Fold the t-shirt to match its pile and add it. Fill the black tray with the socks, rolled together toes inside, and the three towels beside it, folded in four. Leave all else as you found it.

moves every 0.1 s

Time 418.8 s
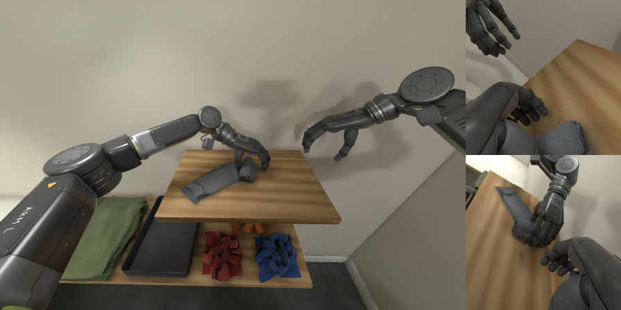C535 R563564341487599505407486535070t514504624i521589625m504589626r487589622l473589609e624556273 L516587351524597496404525513058t515493624i521420625m504419626r488419621l473418609e421555311 E500535

L499492499501500508500t500498501
L500488498501500509500t500495500
L502484498501500509500t500495500
L502482498502500508500t500496500
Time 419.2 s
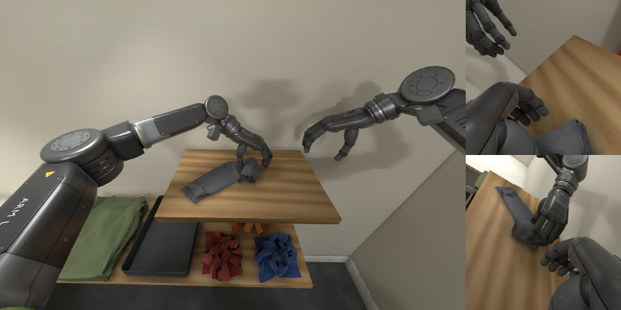C535 R563564341487599505407486535070t514504624i521589625m504589626r487589622l473589609e624556273 L516583351511599498402512513054t515488624i521420625m504419626r488419621l473418609e425547312 E500535

L503483498502500509500
L505485498501500510500
L508486498501500510500
L509486497502500509500
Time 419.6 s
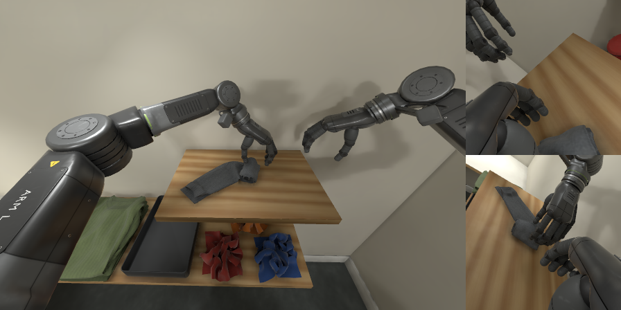C535 R563564341487599505407486535070t514504624i521589625m504589626r487589622l473589609e624556273 L519577350498600499401498513052t516487625i521420625m504419626r488419621l473418609e433539312 E500535

L505490498501500506500
L501496498
hold
hold
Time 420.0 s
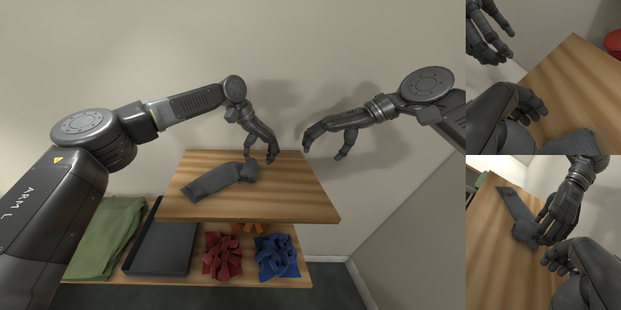C535 R563564341487599505407486535070t514504624i521589625m504589626r487589622l473589609e623556273 L519576350494600500401494513052t516487625i521420625m504419626r488419621l473418609e436537311 E500535

L498499499501500500500
hold
hold
L497499498500501500500
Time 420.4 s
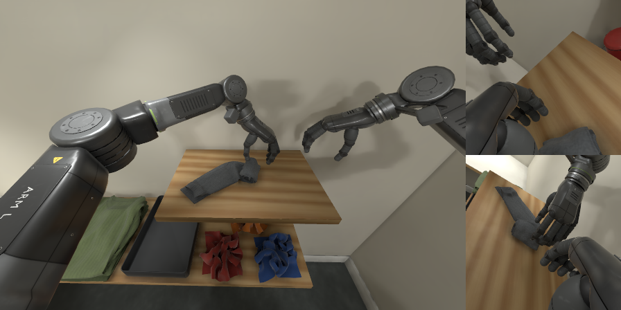C535 R563564341487599505407486535070t514504624i521589625m504589626r487589622l473589609e624556273 L519576350494600501401494513052t516487625i521420625m504419626r488419621l473418609e436537311 E500535

L493499498500502500500
L489500498500503501500
L487501498500504501500
L487502498500505501500
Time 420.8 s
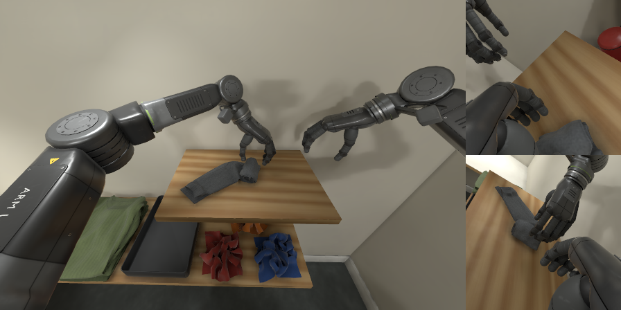C535 R563564341487599505407486535070t514504624i521589625m504589626r487589622l473589609e624556273 L516576350493600501402493518052t516487625i521420625m504419626r488419621l473418609e434537311 E500535

L489503498500505501500
L490503498501504501500
L491504499501504501500
L492505499
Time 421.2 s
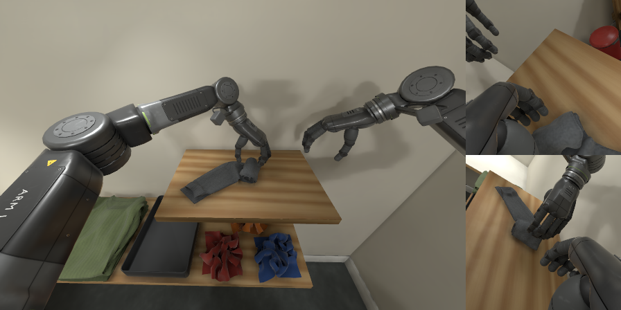C535 R563564341487599505407486535070t514504624i521589625m504589626r487589622l473589609e624556273 L512578350492600502403492524052t516487625i521420625m504419626r488419621l473418609e432538311 E500535

L493507499500502501500
L494509500
L494510500500501500500e498503501
L494507500500499500500
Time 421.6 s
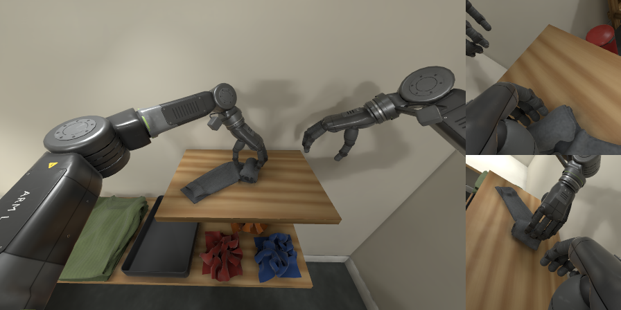C535 R563564341487599505407486535070t514504624i521589625m504589626r487589622l473589609e624556273 L510582350491600502404491525052t516487625i521420625m504419626r488419621l473418609e431540312 E500535

L493503500500498500500
L491499501500496500500
L489498501500495500500
L488498501500494500500
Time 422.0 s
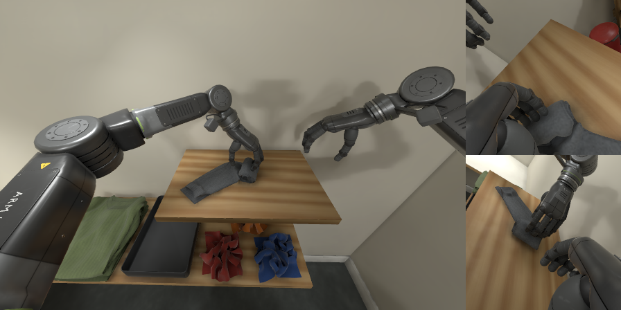C535 R563564341487599505407486535070t514504624i521589625m504589626r487589622l473589609e624556273 L507583351491600502402491520052t516487625i521420625m504419626r488419621l473418609e428540311 E500535

L487498501500495499500
L486498501500495499500
L487498500500494500500
L488499499500493500500
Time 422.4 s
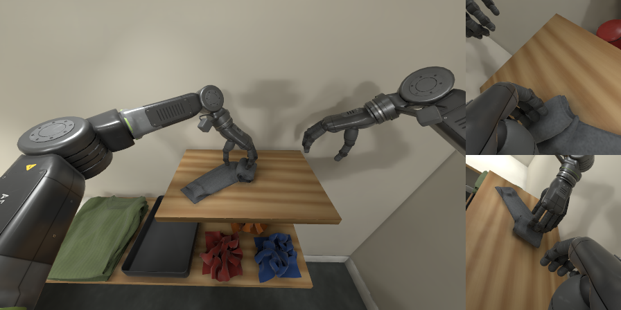C535 R563564341487599505407486535070t514504624i521589625m504589626r487589622l473589609e624556273 L502582352491600501401491512052t516487625i521420625m504419626r488419621l473418609e423540310 E500535

L488499498500493500500
L488500498500493500500
L488500497500493500500e487495495
L488500496500492500500
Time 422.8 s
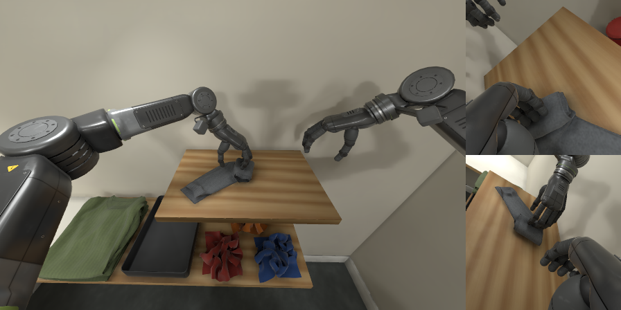C535 R563564341487599505407486535070t514504624i521589625m504589626r487589622l473589609e624556273 L498583351491600500400491502052t516487625i521420625m504419626r488419621l473418609e417539308 E500535

L488500496500492500500
L488500496501492500500
L488501496500493500500
L489501495500493500500
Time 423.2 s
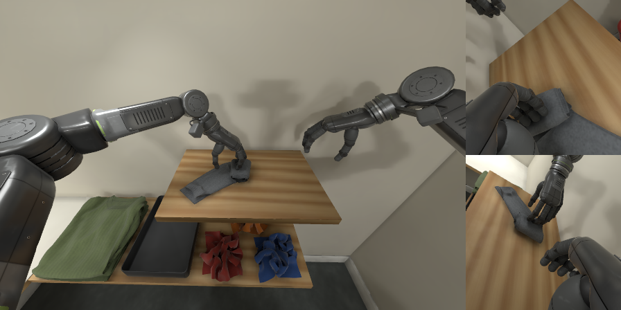C535 R564564341487599505407486535070t514504624i521589625m504589626r487589622l473589609e624556273 L494583350491600500401491492052t516487625i521420625m504419626r488419621l473418609e412538306 E500535

L490502495500493500500
L490501495500493500500
L491501495500494500500
L493500496500496500500
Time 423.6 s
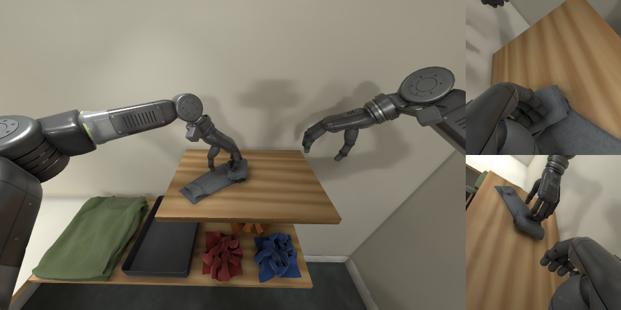C535 R564564341487599505407486535070t514504624i521589625m504589626r487589622l473589609e624556273 L490584349491600498402491482052t516487625i521420625m504419626r488419621l473418609e407537304 E500535

L495500497500497500500
hold
hold
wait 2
L499496499
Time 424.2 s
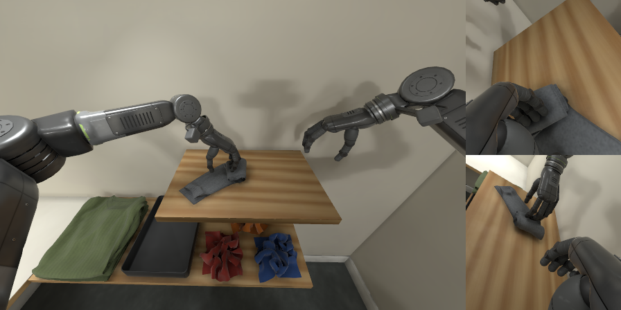C535 R564564341487599505407486535070t514504624i521589625m504589626r487589622l473589609e624556273 L490584348491600498402491481052t516487625i521420625m504419626r488419621l473418609e406537303 E500535

L499492499500501500500
L500487500
L501485500500502500500
L502487501500503500500
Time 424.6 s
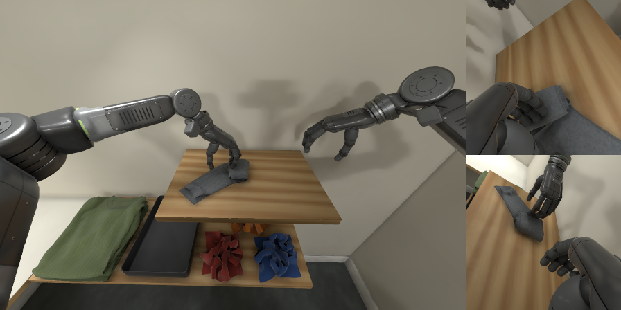C535 R564564341487599505407486535070t514504624i521589625m504589626r487589622l473589609e624556273 L490580349491600498402491482052t516487625i521420625m504419626r488419621l473418609e407536303 E500535

L503490501500503500500e507495502
L506493503500503499500e509496503
L509494503501504499500
L512496504500505500500
